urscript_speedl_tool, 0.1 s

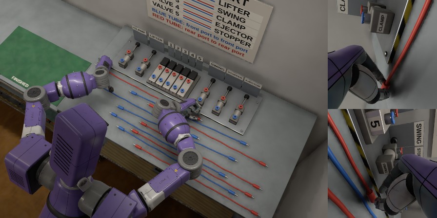R 114 1452 670, 62 72 -32, 50 -5 86, 2, tips 15 34 123, 16 60 124, 7 43 73, -10 40 65. L -371 1466 962, -58 71 41, -51 7 -85, 2, tips 12 -34 125, 16 -57 126, 7 -45 63, -10 -44 56. Base. Camera 1482, -3 90 44, 100 3 0

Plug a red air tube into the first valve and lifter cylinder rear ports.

speedl(in_tool([0.020, 0.006, 0.021, -0.08, -0.02, 0.01]), a=5) # right
rq_move(255) # right
set_thumb([0.009, 0.087, -0.023]) # right
set_index([0.014, -0.090, -0.029]) # right
set_middle([0.000, 0.001, -0.018]) # right
set_ring([0.000, 0.000, -0.016]) # right
speedl(in_tool([0.000, 0.000, 0.000, 0.00, 0.00, 0.00]), a=5) # left
rq_move(255) # left
set_thumb([0.000, 0.000, 0.000]) # left
set_index([0.000, 0.000, 0.000]) # left
set_middle([0.000, 0.000, 0.000]) # left
set_ring([0.000, 0.000, 0.000]) # left
set_base([0.000, 0.000, 0.00])
